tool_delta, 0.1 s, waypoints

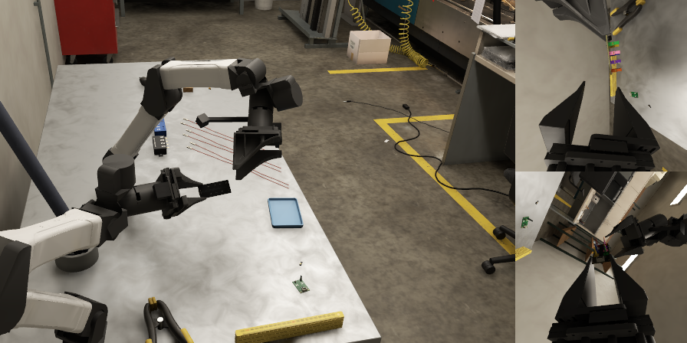R -94 634 930, 90 3 43, -30 -68 66, 29. L -15 602 975, -3 56 -83, 11 82 55, 52. Camera 865, 3 53 85, 100 -5 0

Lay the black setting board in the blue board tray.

R483502517503488539490 L490492487505496498500
